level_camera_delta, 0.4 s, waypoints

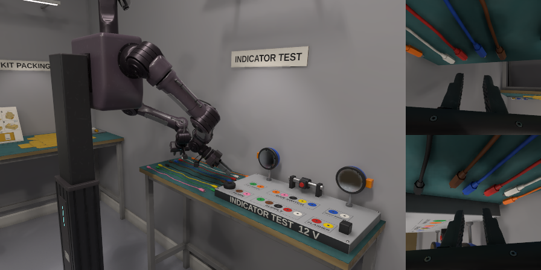R 133 461 1327, 77 61 -17, 21 0 98, 26. L -145 456 1633, -21 63 75, -96 2 -29, 27. Base. Camera 1316, 0 21 98, 100 -1 0

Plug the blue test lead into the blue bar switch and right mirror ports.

R500500500501500500500 L493508503500487503500 B500500500
